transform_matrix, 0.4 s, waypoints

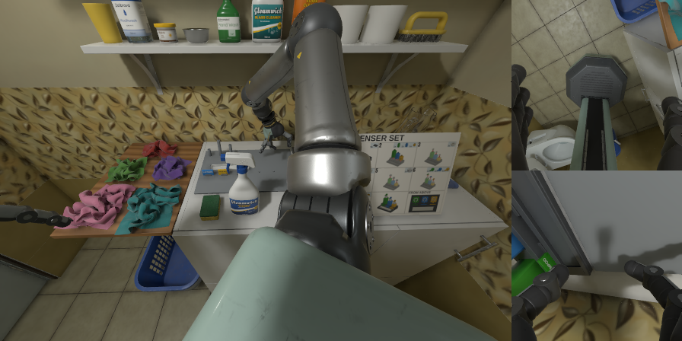R 326 -737 936, -28 -37 -89, 89 23 -38, 54, tips 0 -37 145, 23 103 129, 0 35 147, -23 98 134. L 485 29 1132, 0 0 -100, 0 -100 0, 126, tips 0 76 145, 23 -74 147, 0 -74 147, -23 -74 147. Base. Head -61 42. Camera 95 -75 1408, 36 -64 -68, -87 -49 0
right matrix: -0.349 0.894 -0.280 0.326 0.899 0.235 -0.370 -0.737 -0.265 -0.381 -0.886 0.936; gripper: 0.054; thumb: 0.000 -0.037 0.145; index: 0.023 0.103 0.129; middle: 0.000 0.035 0.147; ring: -0.023 0.098 0.134
left matrix: 1.000 0.000 -0.002 0.485 0.000 -1.000 0.002 0.029 -0.002 -0.002 -1.000 1.132; gripper: 0.126; thumb: 0.000 0.076 0.145; index: 0.023 -0.074 0.147; middle: 0.000 -0.074 0.147; ring: -0.023 -0.074 0.147
base: 0.000 0.000 0.000
head: -1.056 0.741

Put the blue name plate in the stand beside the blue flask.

right matrix: -0.704 0.675 -0.220 0.357 0.703 0.617 -0.354 -0.700 -0.104 -0.404 -0.909 0.940; gripper: 0.055; thumb: 0.000 -0.038 0.145; index: 0.023 0.102 0.129; ring: -0.023 0.101 0.130
left matrix: 1.000 0.000 -0.001 0.485 0.000 -1.000 0.002 0.029 -0.001 -0.002 -1.000 1.132
